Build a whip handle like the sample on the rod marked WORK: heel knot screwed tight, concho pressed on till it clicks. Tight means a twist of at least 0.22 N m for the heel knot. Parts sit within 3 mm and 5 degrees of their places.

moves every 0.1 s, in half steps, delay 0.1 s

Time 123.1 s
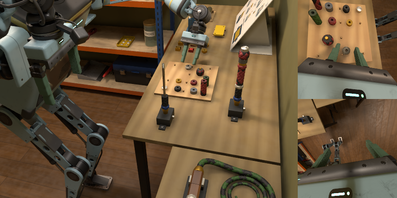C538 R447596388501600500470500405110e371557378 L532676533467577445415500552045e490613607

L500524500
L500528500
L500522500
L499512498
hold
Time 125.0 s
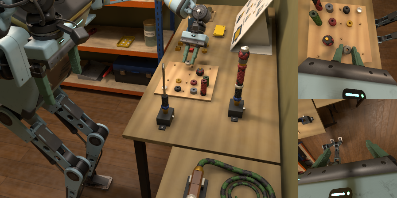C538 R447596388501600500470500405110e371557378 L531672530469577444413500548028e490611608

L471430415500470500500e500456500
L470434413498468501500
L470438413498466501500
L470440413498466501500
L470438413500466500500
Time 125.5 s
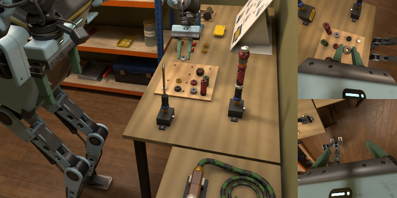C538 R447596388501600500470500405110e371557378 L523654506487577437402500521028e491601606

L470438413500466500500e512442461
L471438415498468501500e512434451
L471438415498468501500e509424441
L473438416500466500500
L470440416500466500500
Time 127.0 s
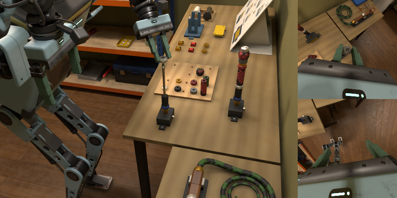C538 R447596388501600500470500405110e371557378 L504622453526577441408500460028e491566561

L500502500
L500506500
L498510501
L498514501
L500514500
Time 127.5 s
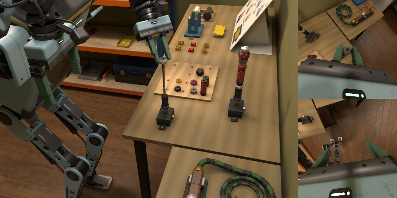C538 R447596388501600500470500405110e371557378 L504624453526577441408500460028e492566561

L500510500
hold
hold
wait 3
L503498500
hold
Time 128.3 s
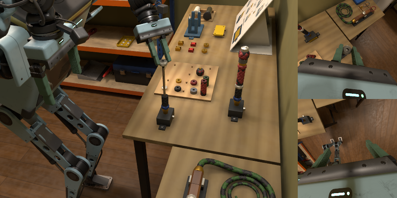C538 R447596388501600500470500405110e371557378 L504625453526577441408500460028e492567561

hold
hold
L500528500
L500560500
L500588500e516532484
L500598500e518540480
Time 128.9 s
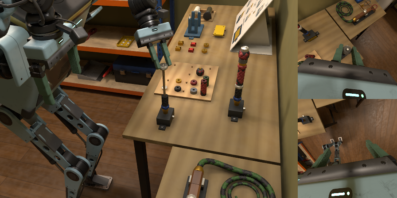C538 R447596388501600500470500405110e371557378 L504633453526577441408500460028e494571559

L500598500e520552481
L502590499e519550485
L501566502
L501542502
L500518500
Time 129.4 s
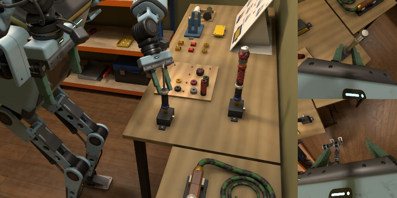C538 R447596388501600500470500405110e371557378 L504655453526577441408500460028e498583555

hold
hold
hold
L501504502501500502512
hold
L502504499
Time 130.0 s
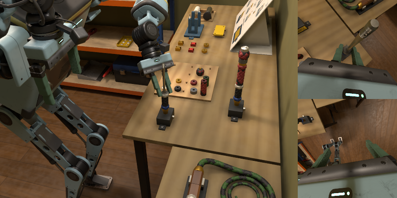C538 R447596388501600500470500405110e371557378 L504657453525577441408500460038e498583555

hold
L498486510
L493466529
L509462549e492470550
L545478561e494478565
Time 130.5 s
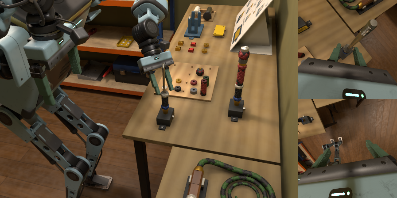C538 R447596388501600500470500405110e371557378 L503653457525577441408500460040e498579562

L575498566500500500500e498498567
L588514563e500510560
L591518560e501518548
L592518559e501522543
L591520557e502526540
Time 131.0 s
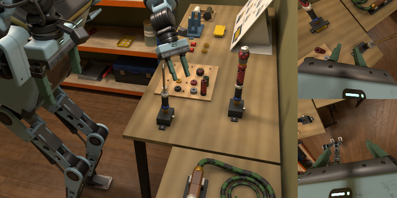C538 R447596388501600500470500405110e371557378 L524654474525577441408500460040e497582577

L589526559
L570530544
L540538527
L515532509
L504516502
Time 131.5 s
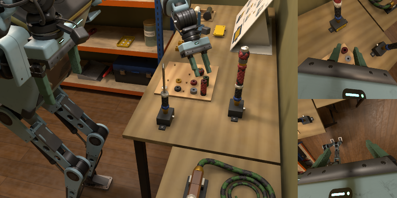C538 R447596388501600500470500405110e371557378 L542662485525577441408499460040e499591583

hold
hold
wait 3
L500502500
L499502498
hold
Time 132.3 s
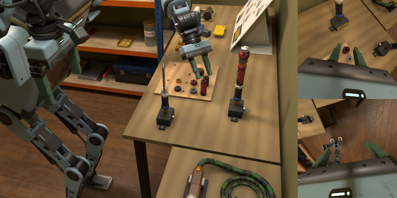C538 R447596388501600500470500405110e371557378 L542663485525577441408500460040e499591582

hold
hold
L500518503
L498536504
L500550503
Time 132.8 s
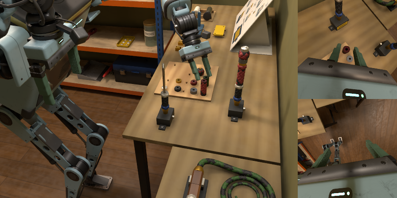C538 R447596388501600500470500405110e371557378 L542667485525577441408500460040e499593582

L500550500
L500544500e505518488
L500532500e502506490
L500516500e502504493
hold
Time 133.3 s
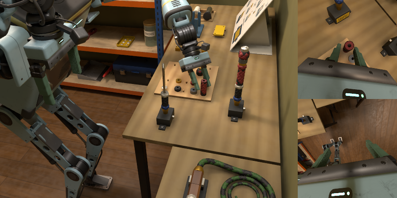C538 R447596388501600500470500405110e371557378 L542677485525577441408500460040e500597580

hold
hold
L500500500500500500461
hold
hold
